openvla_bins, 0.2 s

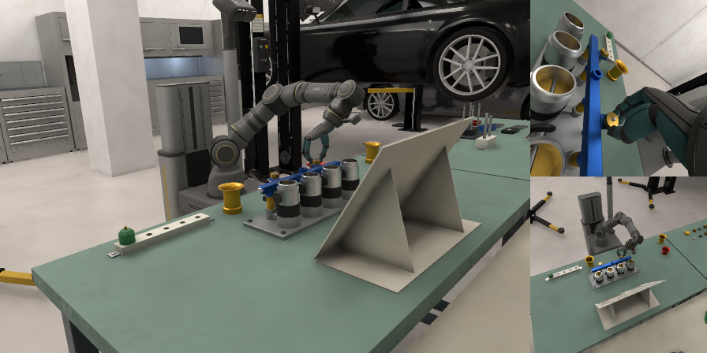R 151 -50 1232, 2 96 28, -99 6 -12, 13, tips 9 26 104, 17 55 105, 4 49 103. Base. Camera 419, -4 -96 -28

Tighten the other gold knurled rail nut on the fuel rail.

128 128 127 127 127 127 47 126 124 129 128 131 129 128 129 128 128 128 128
